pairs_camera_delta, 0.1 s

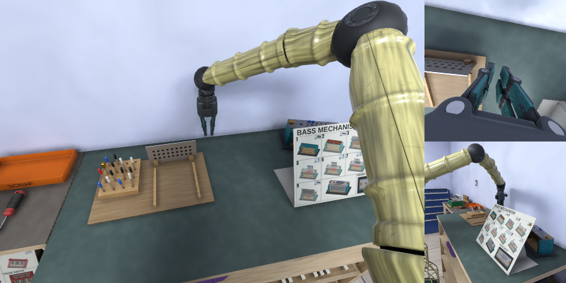R -16 -55 895, 3 77 64, 100 -6 1, 15. Base. Head -5 41. Camera 693, 0 -76 -65

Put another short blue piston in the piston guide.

position x=-60 y=+11 z=-10 rotation rx=+0.5 ry=-1.5 rz=-0.6 | base forward=+0 left=+0 turn_left=+0.0
